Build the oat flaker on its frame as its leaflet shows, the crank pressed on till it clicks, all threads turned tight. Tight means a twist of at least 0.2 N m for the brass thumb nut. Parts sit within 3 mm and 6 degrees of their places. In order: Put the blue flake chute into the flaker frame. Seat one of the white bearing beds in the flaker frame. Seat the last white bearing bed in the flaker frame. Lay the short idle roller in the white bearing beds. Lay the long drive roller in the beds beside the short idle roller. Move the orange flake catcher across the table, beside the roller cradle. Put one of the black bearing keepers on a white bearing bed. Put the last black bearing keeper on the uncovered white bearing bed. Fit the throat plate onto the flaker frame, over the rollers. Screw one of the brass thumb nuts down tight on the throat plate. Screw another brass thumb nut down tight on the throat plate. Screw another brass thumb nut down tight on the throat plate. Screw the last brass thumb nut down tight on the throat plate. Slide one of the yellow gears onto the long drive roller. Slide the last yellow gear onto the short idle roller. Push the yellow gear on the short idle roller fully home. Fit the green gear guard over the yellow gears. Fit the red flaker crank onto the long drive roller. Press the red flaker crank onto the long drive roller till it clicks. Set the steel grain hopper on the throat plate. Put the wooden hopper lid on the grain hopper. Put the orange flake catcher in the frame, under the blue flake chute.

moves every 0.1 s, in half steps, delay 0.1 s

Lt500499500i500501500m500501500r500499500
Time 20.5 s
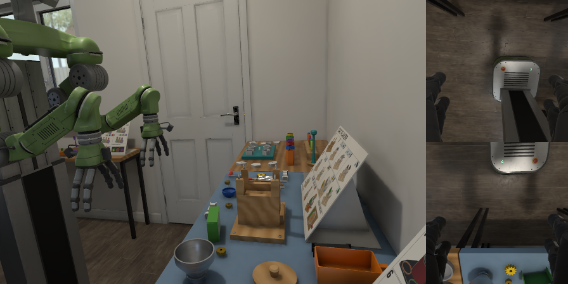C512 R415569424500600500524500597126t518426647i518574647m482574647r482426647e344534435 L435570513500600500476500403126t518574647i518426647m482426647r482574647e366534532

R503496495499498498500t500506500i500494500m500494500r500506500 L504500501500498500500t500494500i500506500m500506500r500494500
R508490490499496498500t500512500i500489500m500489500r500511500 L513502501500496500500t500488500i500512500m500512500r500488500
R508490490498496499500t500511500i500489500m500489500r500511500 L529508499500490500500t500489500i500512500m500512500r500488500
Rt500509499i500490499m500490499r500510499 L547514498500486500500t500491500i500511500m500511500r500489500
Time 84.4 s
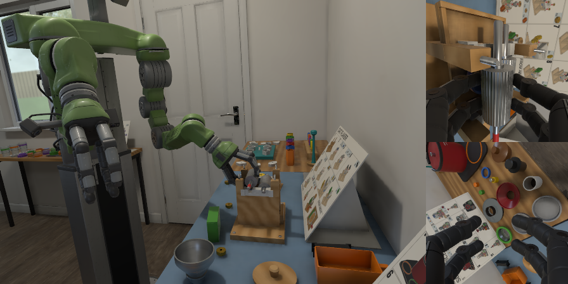C512 R454535346531581450458559569038t518473647i518527646m482527646r482473646e404533429 L526577455572567480565426482033t519524646i518475646m482475646r482524646e442552532

L497508503
L497512503
L499514502
L499512502
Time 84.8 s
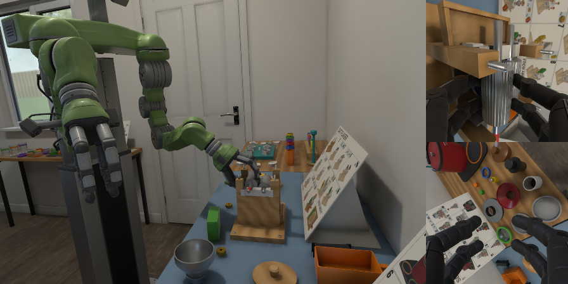C512 R454535346531581450458559569038t518473647i518527646m482527646r482473646e404533429 L526579455571567480565426481033t519524646i518475646m482475646r482524646e442552533

L498508501
hold
hold
Lm500537482
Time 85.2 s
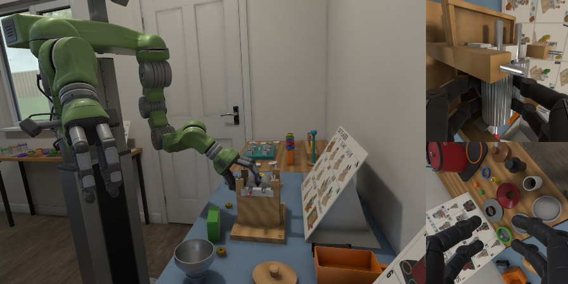C512 R454535346531581450458559569038t518473647i518527646m482527646r482473646e404533429 L526582455571567480564426481033t519524646i518475646m482475646r482524646e442553533

hold
L499500502t500481493i500528489m500529488r500474490
Lt500493498i500510497m500510497r500491497
Lt500501500i500499500m500499500r500501500
Lt500501500i500499500m500499500r500501500
Lt500502500i500499500m500499500r500501500
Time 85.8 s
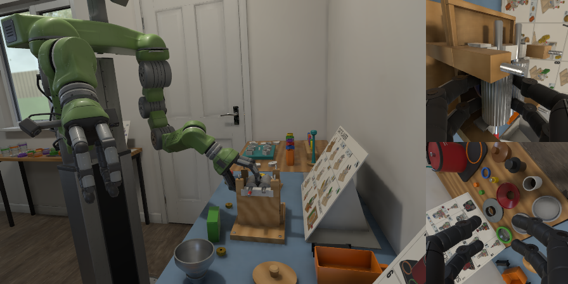C512 R454535346531581450458559569038t518473647i518527646m482527646r482473646e404533428 L526582455572567480564426482037t519526646i518473647m482473646r482526646e442553533

Lt500502500i500499500m500499500r500502500
Lt500505500i500496500m500496500r500505500
Li500495500m500496500r500506500
Li500497500r500506500
hold
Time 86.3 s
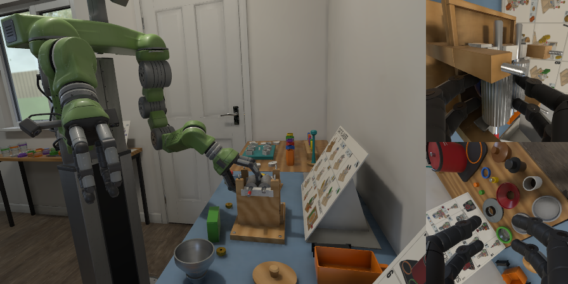C512 R454535346531581450458559569038t518473647i518527646m482527646r482473646e404533428 L526582455571567480564426482046t519531646i518469647m482469646r482530646e442553533

L499498502t500503500i500498500m500497500r500504500
L491492504r500502500
L481484507i500498500
L468470511
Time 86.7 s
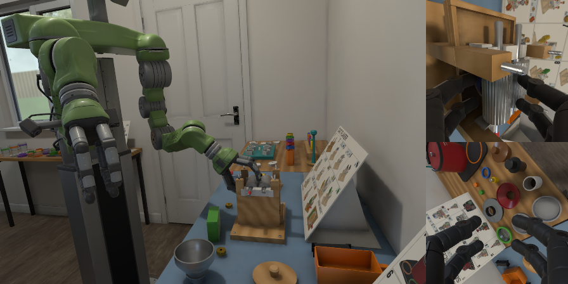C512 R454535346531581450458559569038t518473647i518527646m482527646r482473646e404533428 L525581456571567480564426481050t519534646i518467647m482467646r482534646e441553533

L458462513
L464464512
L475476509
L489488505
